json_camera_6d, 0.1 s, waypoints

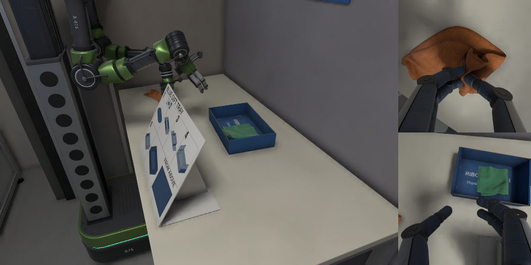R 3 -197 1110, 50 64 58, 45 39 -81, 42, tips 0 -30 145, 12 29 147, -12 29 146. L -177 -187 1417, -14 60 79, 41 76 -50, 0, tips 0 7 143, 12 -9 145, -12 -8 145. Base. Camera 625, -4 -85 -53
{"right": {"position": [0.003, -0.197, 1.110], "rotation": [0.740, -0.667, 0.088, 0.445, 0.387, -0.807], "gripper": 0.042, "thumb": [0.000, -0.030, 0.145], "index": [0.012, 0.029, 0.147], "middle": [-0.012, 0.029, 0.146]}, "left": {"position": [-0.177, -0.187, 1.417], "rotation": [0.899, -0.258, 0.353, 0.415, 0.760, -0.501], "gripper": 0.000, "thumb": [0.000, 0.007, 0.143], "index": [0.012, -0.009, 0.145], "middle": [-0.012, -0.008, 0.145]}, "base": [0.000, 0.000, 0.000]}

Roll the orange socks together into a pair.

{"right": {"position": [0.003, -0.197, 1.109], "rotation": [0.743, -0.662, 0.097, 0.451, 0.388, -0.804], "gripper": 0.043, "thumb": [0.000, -0.031, 0.146], "index": [0.012, 0.029, 0.147], "middle": [-0.012, 0.030, 0.147]}, "left": {"position": [-0.178, -0.185, 1.420], "rotation": [0.898, -0.262, 0.353, 0.434, 0.659, -0.615], "gripper": 0.000, "thumb": [0.000, 0.000, 0.140], "index": [0.012, -0.002, 0.143], "middle": [-0.012, -0.002, 0.143]}, "base": [0.001, -0.001, 0.000]}
